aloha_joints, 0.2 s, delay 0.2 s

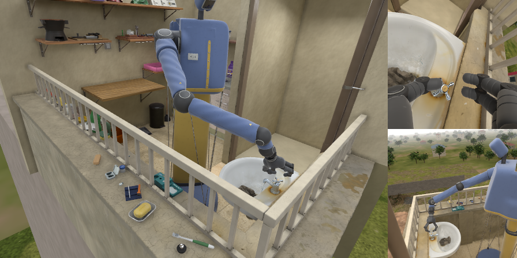R joints 64 -6 -87 55 -58 10 85, 707 419 915, -27 57 -77, 55 75 36, 38, tips 0 -31 159, 15 29 160, -15 30 160. Torso joints 933. Base. Camera 1724 -235 1693, -89 12 -43, 11 99 5
[1.114, -0.113, -1.527, 0.956, -1.014, 0.171, 1.483, 0.25, 0.000, -0.031, 0.159, 0.015, 0.029, 0.160, -0.015, 0.030, 0.160, 0.933, 0.000, 0.000, 0.000]

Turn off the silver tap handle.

[1.111, -0.120, -1.533, 0.936, -1.014, 0.182, 1.466, 0.25, 0.000, -0.031, 0.159, 0.015, 0.029, 0.160, -0.015, 0.030, 0.160, 0.933, 0.000, 0.000, 0.000]
